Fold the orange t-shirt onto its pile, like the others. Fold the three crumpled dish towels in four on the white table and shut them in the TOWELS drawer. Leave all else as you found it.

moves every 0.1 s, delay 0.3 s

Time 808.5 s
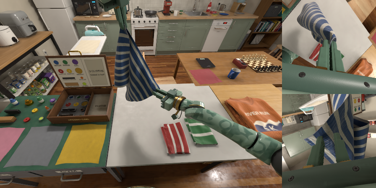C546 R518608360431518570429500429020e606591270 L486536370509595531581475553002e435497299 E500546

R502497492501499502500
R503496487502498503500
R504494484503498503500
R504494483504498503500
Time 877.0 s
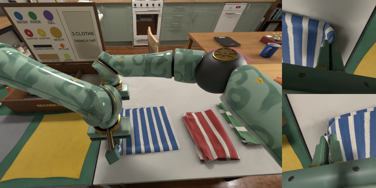C546 R477604328501600501600499509007e542535302 L480602289501600500400501493003e413520298 E500546

R517493501500500503500 L520493501500500502500
R518495501500500504500 L521495501500500502500
R519497501500500504500 L522496501501500503500
R520498502500500504500 L523497502501500503500
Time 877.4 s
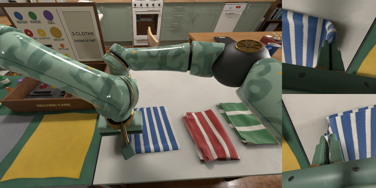C546 R484599329497600500600503508007e552532303 L488597290498600500400498493003e422515299 E500546

R520498502500500504500 L523497502500500503500
R520498501500500504500 L522498502500500502500
R520499501500500504500 L522499501500500502500
R519501501499500503500 L522500501500500503500
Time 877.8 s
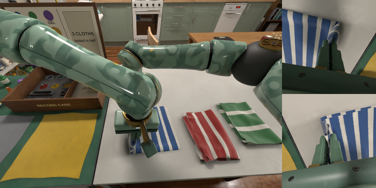C546 R492598329491600500599509509007e563532304 L497595291494600501400494493003e434513300 E500546

R518502501499500503500 L521502502
R518505501500500504500 L520506502501500502500
R518507501500500504500 L520509501500500502500
R518509502500500503500 L520511501500500503500
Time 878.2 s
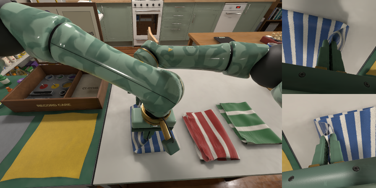C546 R500598330486599500599514508007e574533303 L507595291490599500401490493003e445512300 E500546

R517510502500500503500 L520511502
R517511501500500503500 L519511502501500502500
R516511501500500503500 L518511501501500502500
R516511501500500504500 L518513501500500503500
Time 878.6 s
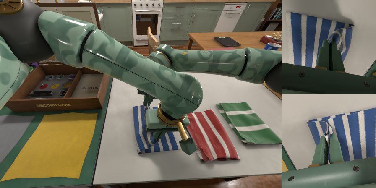C546 R508601331480598500598520508007e583536301 L515598292486599500401486493003e456515299 E500546

R515511501500500504500 L517513501e521517497
R512509500 L513510501500501502500e514515498
R507506500500500501500 L508507501e509512499
R503503500 L504503500e504508500
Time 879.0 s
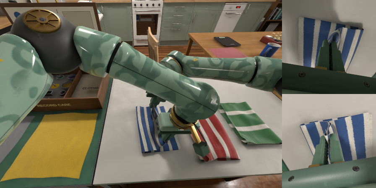C546 R515605331475597500597525508007e591541298 L523604293482598500402483492003e466520298 E500546

hold
hold
L500500499
hold
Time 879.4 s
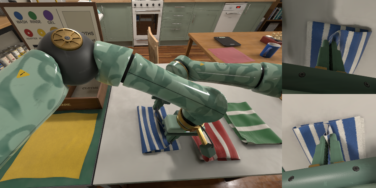C546 R518608331473596500596527508007e594543296 L527607293481598500402481493003e470525297 E500546

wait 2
R502500499 L500501499
R504501500 L501503500
R505503500501500500500 L502505500
R506504500 L502506499
R505503500 L502505499
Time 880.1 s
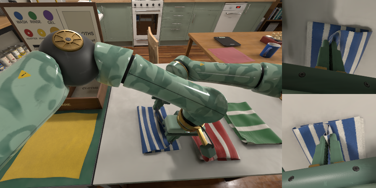C546 R519608331473596500596527508007e595543296 L528607293481598500402481493003e470526297 E500546

R504501500500500499500 L501503499500499500500e501507501
Le499507502
L500500500
hold
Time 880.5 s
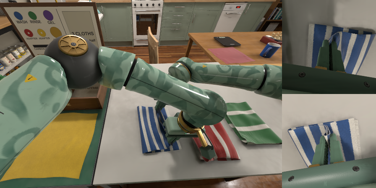C546 R521610332473596500596527509007e596544295 L529610293481598500402481493003e471528297 E500546

hold
R500500499500500500514 L500500499500500500517
hold
hold
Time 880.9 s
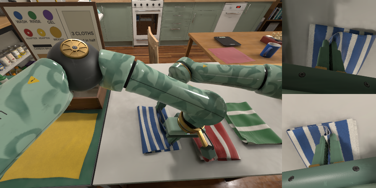C546 R521610331474597500596526509007e596543295 L529610293481598500402481492003e471529297 E500546

hold
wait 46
R500499500500500500497 L500499500500500500497
R502499500500500498500 L502499500500500499500
R505499500500500496500 L504499499500501497500
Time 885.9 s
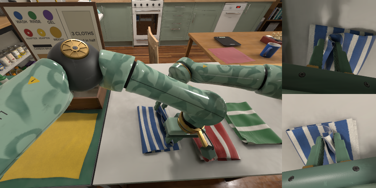C546 R521610331474596500596526508021e596543295 L529610292481598500402481492020e471529297 E500546

R508499500500500494500 L507499499500501495500
R511499500500500493500 L509499499501500494500
R512499500500500493500 L510500499501500493500
R512499501501500492503 L511499499500501493500
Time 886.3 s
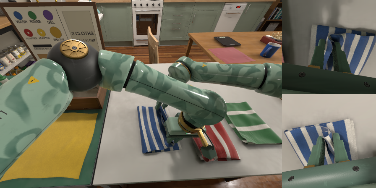C546 R523610332477597500597523508018e596542295 L530610292484599500402484493017e471529298 E500546

R512499501500500491500 L511499500500501493500
R512498501500500492500 L511499500500500492500
R512498500500500492500 L511499500500500492500
R513498500500500492500 L511498500500500492500
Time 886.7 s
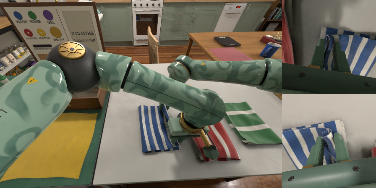C546 R528610332488599501599512509021e595539296 L534609292493600500400493494017e469531298 E500546

R512498500500500492500 L509497500500500492500
R511497500500501493500 L505497500500500493503
R510495500500502496500 L502496500
R509494500500503499503 L501495500500500500500
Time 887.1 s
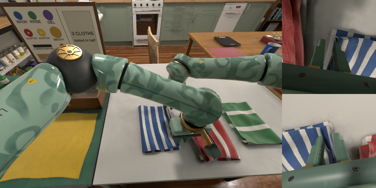C546 R533609332500600500600500509021e593536296 L539609292505600500400505493017e467533300 E500546

R509493499500503501500 L499492500500500502500
R509491499500503501503 L498491500501500503504
R508489499500504501500 L497489500500500503500
R508487499500504501500 L496487500500500502500
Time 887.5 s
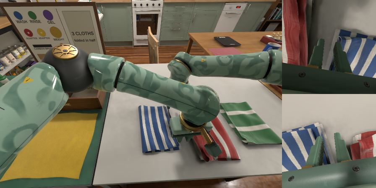C546 R537607332504600500600496505024e593533296 L540607293509600500401509493020e465533300 E500546

R508485499500503501500 L494485501500500502500
R507483500500503501503 L493484500500500502504
R506482499500504501500 L492483500500500502500
R506481499500504501500 L490481501500500502500
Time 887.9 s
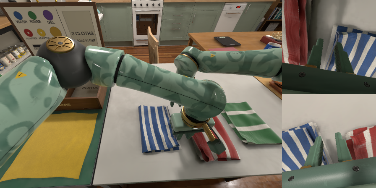C546 R541603332503600500600497500025e597531294 L539602293505600500400505493024e465529300 E500546

R506480499500504501500 L487480501500500503500
R505480498500503501500 L487480500
R503482499501502501500 L488482500500500502500
R502487499500502501503 L491487500500500501503
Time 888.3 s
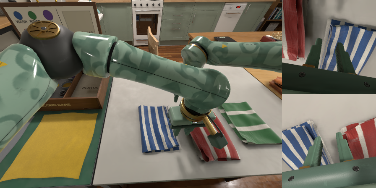C546 R544595332501600500600499495028e601528292 L535595294502600500400502493028e463524300 E500546

R501493499 L495494500500500501500
hold
hold
hold
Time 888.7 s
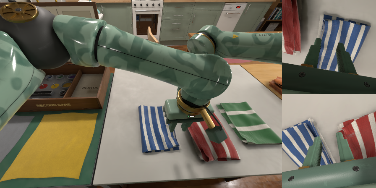C546 R545589332499600500600501491031e603525290 L530589294500600500400500494031e459518299 E500546

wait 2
R507494498502503501500 L493499503
R516488496503506502503 L486499507500499499504
R524483494505510504500 L480500510500498498500
R528480492506512505505 L476501512500498498508
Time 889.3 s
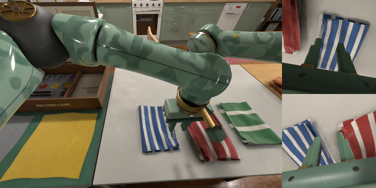C546 R545589332499600500600501491031e603524289 L530589294500600500400500494031e459518299 E500546

R530478492506513505500 L475502512499498498500
R529479492505513505500 L476502512499498498503e473506504
R526481492506513506500 L478502511500498498500e474507503
R524483492506513506504 L481502510500498498503e477506502
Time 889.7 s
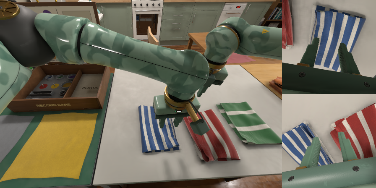C546 R554583330495600507597507479036e613524281 L523589299502600500400502491039e450518301 E500546

R522485492506513505500 L484503508500498498500e481505501
R520487492505512505500 L487504507500497499500e484506501
R517489492505512506500 L489504506500498499500e488506501
R516490493504512508500 L491505505500499499500
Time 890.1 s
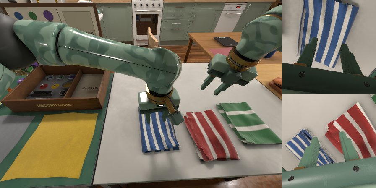C546 R565575327489598518591518461040e624525268 L514591304505600500401505489045e439521303 E500546

R515490494504512509500 L493506505500499499500
R514490493504512509503 L493507504500499499503
R513491492504512509500 L494509503
R513492492504511509500 L494511503500499499500
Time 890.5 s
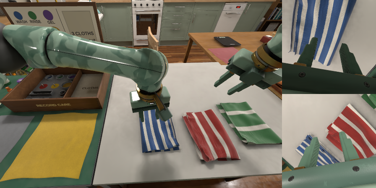C546 R573570323484595528580529448040e631528257 L509592307507600500401507486045e433523303 E500546

R512493493504511509500 L495512504
R510494493504512509500 L495513503
R508495493504512509500 L496513502500499499500
R507496494504511509500 L497513501500499499503
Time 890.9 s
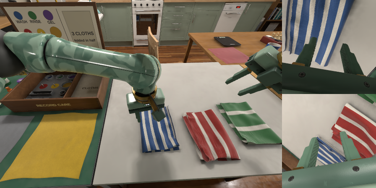C546 R578566320477590537565542437043e635532245 L506596308509600500402509484048e430526303 E500546

R504497495503509507500 L498511501
R503498497502506505500 L500508500
R501499498501503502500 L500504500
hold
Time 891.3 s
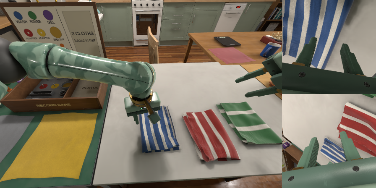C546 R582564318473584546547554430043e637536235 L505602310510599500402510483048e428530304 E500546

hold
hold
hold
hold
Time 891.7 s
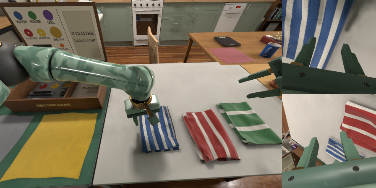C546 R583564317472582550541557429043e638537232 L505604310510599500402510483051e428532304 E500546

L500502499
L500506499500501500500
L500509499501502500500
L500510499501503500500
L500511498500503500500
L500511498500503499500
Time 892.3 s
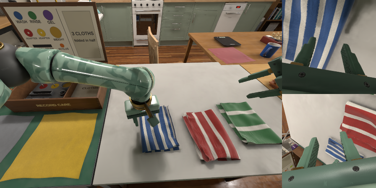C546 R583564317472582550541557429043e638537232 L505606310510599500402510484051e428532304 E500546

L501509499
L500506499501502500500
hold
L500500499
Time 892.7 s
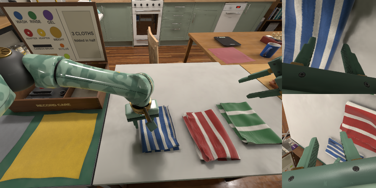C546 R583564317472582550541557429043e638537232 L505610309511599500401511488051e428536304 E500546

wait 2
L500500500
L500501500
L500502500
L500502500
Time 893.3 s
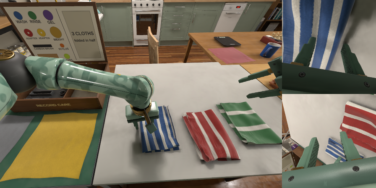C546 R583564317472582550541557429043e638537232 L505612309511599500401511490051e429537304 E500546

L500502499
L500503499
L500503499
L499502500
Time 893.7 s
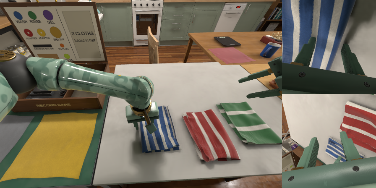C546 R583564317472582550541557429043e638537232 L505612309511599500401511490051e429538304 E500546

L499501500
L500501500
L500502500500500500495
hold
L501502500500500500495
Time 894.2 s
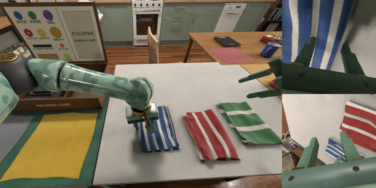C546 R583564317472582550541557429043e638537232 L505613309511599500401511490051e429539304 E500546

L502502500
L502501500500500499496
R500500500 L503501500
L502502500500500499493
